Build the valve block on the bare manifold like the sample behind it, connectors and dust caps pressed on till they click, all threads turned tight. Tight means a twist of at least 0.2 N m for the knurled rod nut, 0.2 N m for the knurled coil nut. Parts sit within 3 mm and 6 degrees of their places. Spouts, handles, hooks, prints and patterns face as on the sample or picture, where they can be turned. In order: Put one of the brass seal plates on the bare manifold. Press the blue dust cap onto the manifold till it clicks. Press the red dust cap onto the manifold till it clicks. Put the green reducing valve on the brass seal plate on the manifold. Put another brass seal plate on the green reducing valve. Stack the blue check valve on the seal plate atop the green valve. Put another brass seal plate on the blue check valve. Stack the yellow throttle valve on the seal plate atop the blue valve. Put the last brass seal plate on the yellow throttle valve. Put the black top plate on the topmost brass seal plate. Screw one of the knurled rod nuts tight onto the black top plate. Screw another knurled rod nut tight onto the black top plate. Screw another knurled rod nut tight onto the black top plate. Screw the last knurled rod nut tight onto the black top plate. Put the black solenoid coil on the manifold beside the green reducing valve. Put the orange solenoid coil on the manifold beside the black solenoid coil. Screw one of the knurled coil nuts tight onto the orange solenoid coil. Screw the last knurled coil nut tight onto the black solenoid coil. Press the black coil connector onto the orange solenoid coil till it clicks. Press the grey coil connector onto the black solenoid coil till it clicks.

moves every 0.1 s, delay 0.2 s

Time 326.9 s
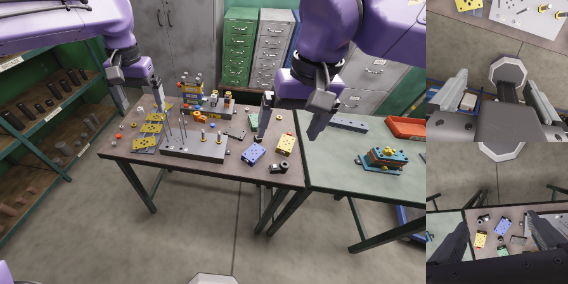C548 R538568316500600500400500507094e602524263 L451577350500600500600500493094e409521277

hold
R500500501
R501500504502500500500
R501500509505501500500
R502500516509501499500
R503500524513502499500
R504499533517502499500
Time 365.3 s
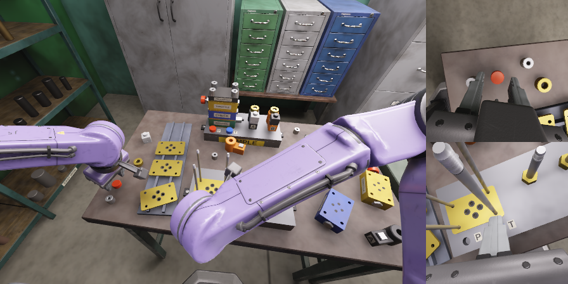C548 R506614299517584552595501468000e572538294 L424619318467593515541500591042e387529261

R501509500
R501503500
R501498500e506503501
R501494500
R501491499499500501533
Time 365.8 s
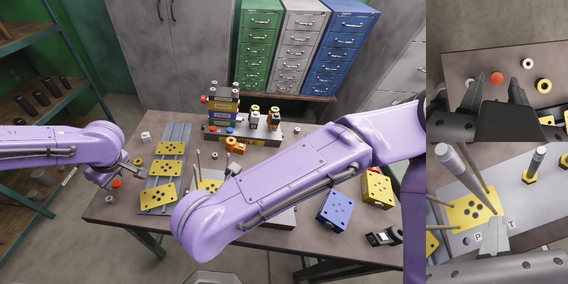C548 R506613299517585550595500468000e572538292 L424619317467593515541500591042e387528260

R500491499
R500494500500500500500
hold
R500500500499500500500
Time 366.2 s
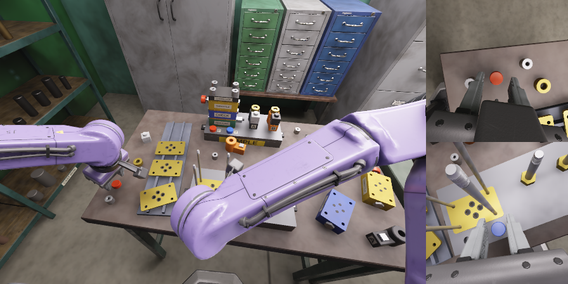C548 R506611298516586549595500468033e574538292 L424619317467593515541500591042e387528260

R499505496496500501500
R498509493493500502500
R498513493494500502500
R499515496
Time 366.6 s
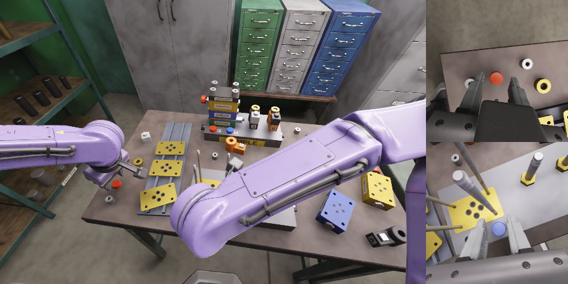C548 R506611298516586548595500468033e574538292 L425619317467593515541500591042e387528260

R499512498
hold
hold
R500501500500500500467
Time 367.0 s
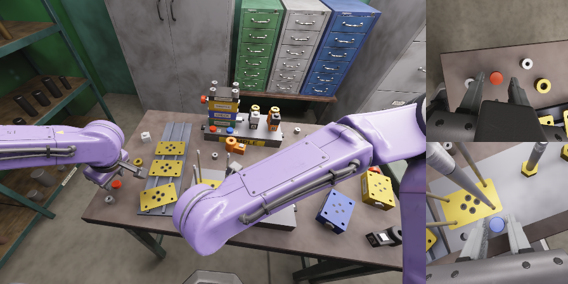C548 R505615297515589543595500467033e574541293 L424619317467593515541500591042e387528260

hold
hold
hold
hold
hold
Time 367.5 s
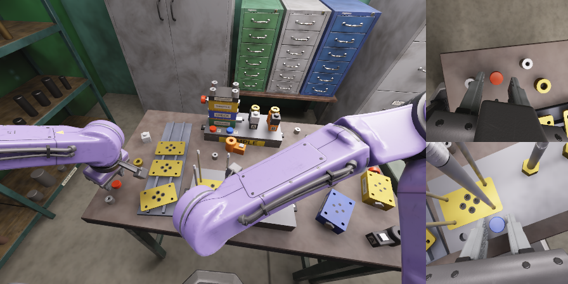C548 R505616297515589543595500468033e574541294 L424619317467593515541500591042e387528260

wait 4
R500499500
R500498500
hold
hold
L500506500
L500513500
R500498500500500500500 L500517500
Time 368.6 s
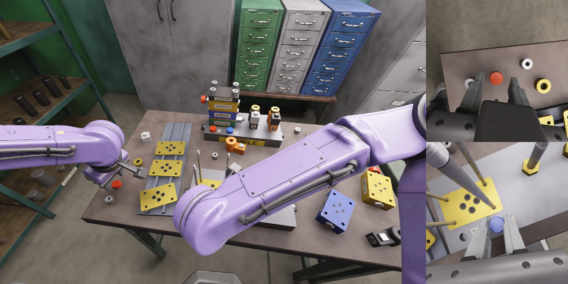C548 R505616297515589543595500467024e574541294 L424619317467593515541500591042e387528260

L500517500e500506511
L500512500
hold
hold
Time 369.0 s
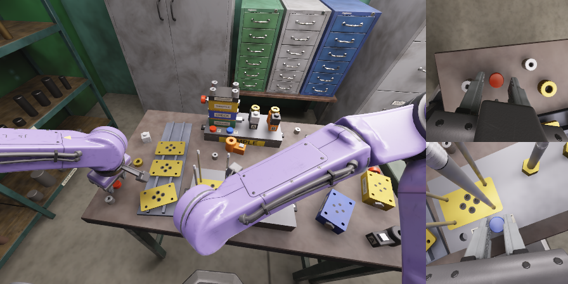C548 R505616297515589543595500467024e574541294 L424624317467593514540500591042e388529262

R500498500500500500510 L500500499500500500460
R500498500500500500509 L500500499500500500460
L500500500500500500473
hold
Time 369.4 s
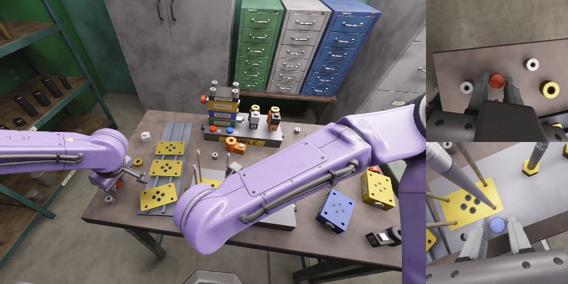C548 R505615297514589543595501467034e575541294 L424625317467593514541500591024e387530264

R501499498
R500492494e500497498
R499482491 L501498500
R500464492 L503490499500501500500
R501448495e511474481 L507479497500503500500
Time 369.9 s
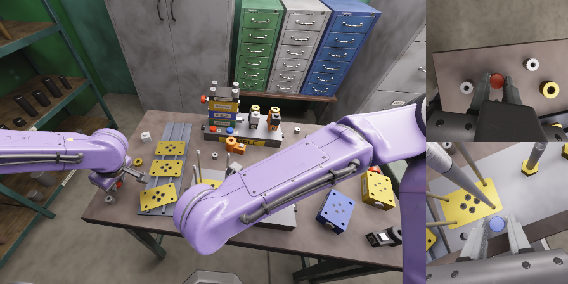C548 R505615296515589543595500467033e575540293 L424625317467593514541500591024e387530263

R504437499500499500500e518473477 L518464493500509500500e495498485
R508432502e522476475 L529452489500514500500e489506487
R513432506500498500500e526480474 L539446487500519500500e490508491
R519434510500497499540e529485474 L543444486500521500500e496503495
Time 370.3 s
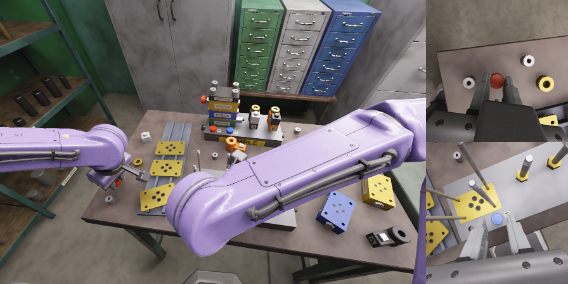C548 R506601294514589543595500468033e578534288 L427619317468593516544500590024e387529261

R528439515500496499540e536493476 L547445484500523500500e501500502
R537447520500494500536 L550446483499524500500e505498508
R547461526500493500500 L552448482499525500500e508498515
R554476530501492500500 L553451482499526500500e512496520
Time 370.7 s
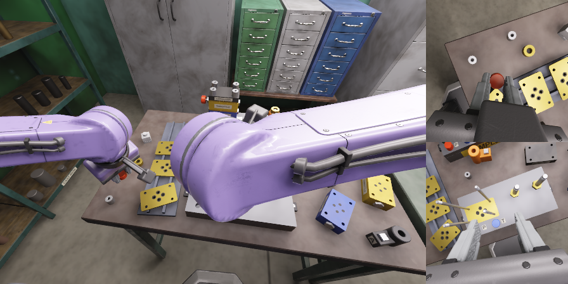C548 R511579297513589543596500471071e588528280 L440602313472593523562499578024e385530258

R558494533501492499500 L553456481500526500500e516495524
R560507533501491499500 L554461481500526500500e521490522
R559518533501492499500 L554469481499526500500e524485518
R558525531501492499500 L555478481499526499500e528483516
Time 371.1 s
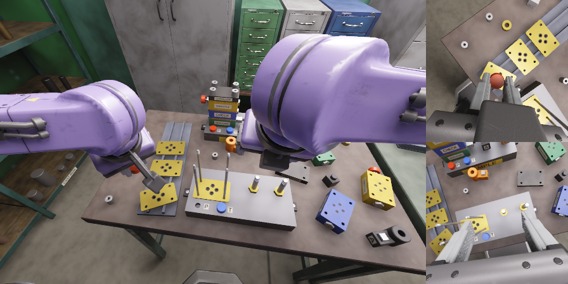C548 R527569306509589545598501479077e604536275 L456585307479593530582500558024e389528264

R556531530501492499500 L555493480499526499500e529486519
R554535530500492499500 L553509481500526499500e530490523
R552537529500492499500 L546531483500523500500e529497529
R552539529500493500500 L537550487500518499500
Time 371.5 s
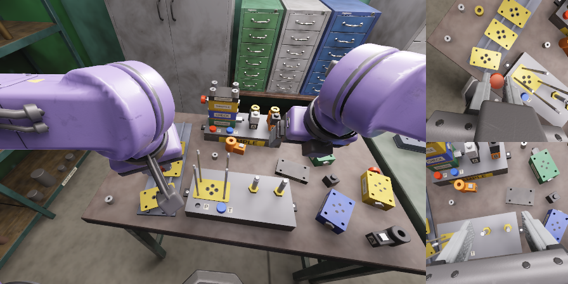C548 R545576317505589546599501489077e619554270 L474577301488593534595500532024e397524269

R551540528501493500500 L526563490499513499500
R550541527501493500500 L517568494499508499500
R550542527501492499500 L509564497
R549542527501492499500 L505555500
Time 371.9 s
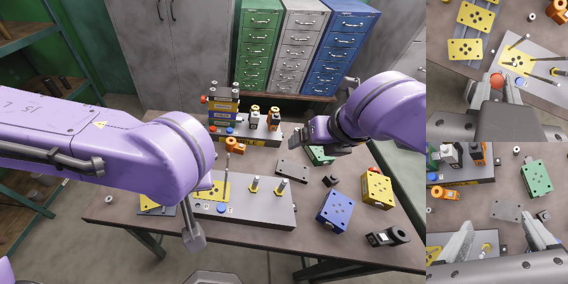C548 R562588326501589546600501497077e628568259 L487590297495593536599501511024e407523279

R549542527501492499500 L502541504e513512520
R547541526501493500500 L501528507500501499500
R543537524501494500500 L501516507
R537532521501494500500
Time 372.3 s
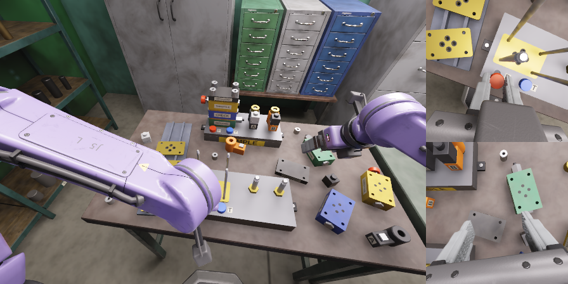C548 R578602335497589546600500506077e632574248 L489608296497593536600501508024e413525286

R529524516
R521516511501497500500
R512509506
hold
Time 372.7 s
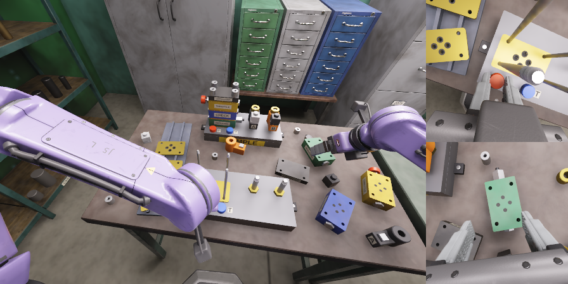C548 R591613342494588546599500513077e633576244 L489612298498593536600500507024e414528289

R501501501
hold
hold
L500502500
L500505500
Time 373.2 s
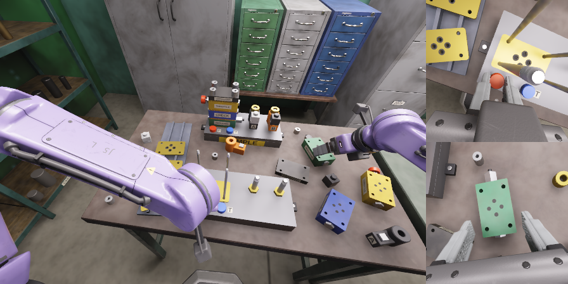C548 R594615344493588547599500514077e634576243 L489612298498593536600500507024e414528289

L500507500
L500508500
L500509500
L500509500
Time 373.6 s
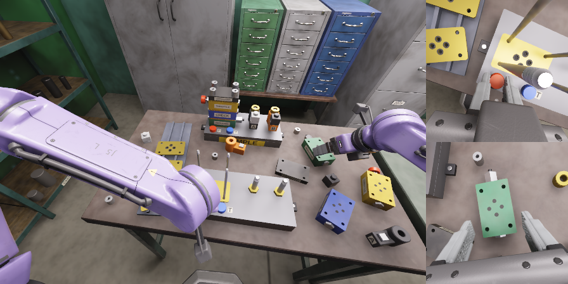C548 R594615344493588547599500514077e634576243 L489614298498593536600500507024e415528289

L500511500
L500510500
L500512500
L500515500
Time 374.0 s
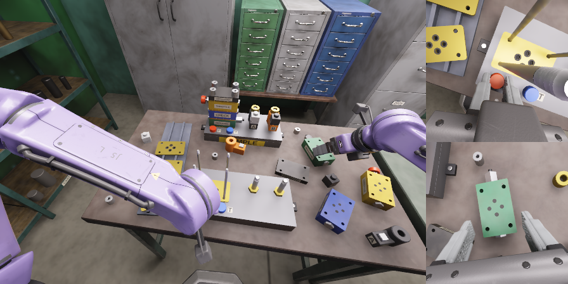C548 R594615344493588547599500514077e634576243 L490616298498593537600500507024e416528291

hold
hold
hold
hold
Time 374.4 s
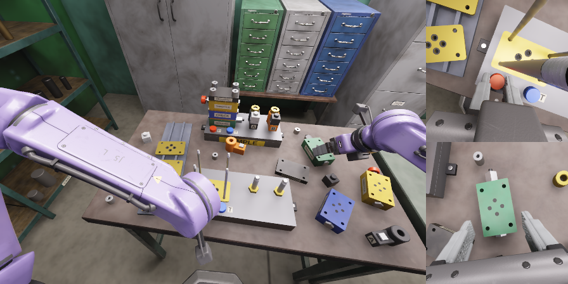C548 R594615344493588547599500514077e634576244 L490617299497593537600500507024e417528291

L500508500
L500505500
L500503500e497505503
L500500500498500500510
L500500500498500500509
L500500501499500500500
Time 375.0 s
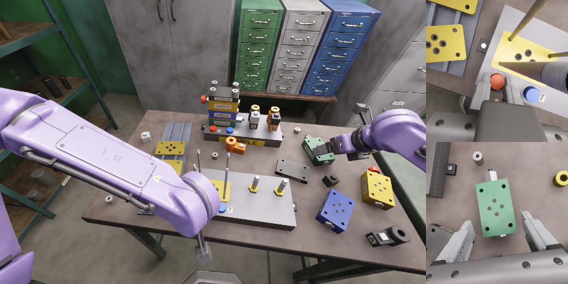C548 R594615344493588547599500514077e634576243 L489617298498593537600500507024e417528291

hold
L500499500
L500494500
L500488500
L500484501502500500500
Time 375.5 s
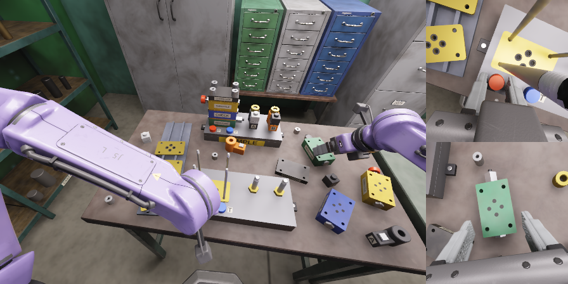C548 R594615344493588547599500514077e634576243 L489617298497593536600500507033e416529291

L499484503505500500500
L499488505508500500500
L499493506510500501500e506492495
L500497505508500501500e506495498
